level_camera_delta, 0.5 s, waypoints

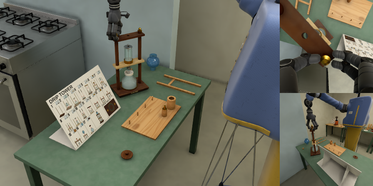R -139 744 1649, 1 100 -1, -28 -1 -96, 28, tips 0 -26 158, 15 25 160, -15 24 160. Base. Camera 1136, 0 57 82, 100 0 0

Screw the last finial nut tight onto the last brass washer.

R500501501499384501499t500500500i500501500m500500500
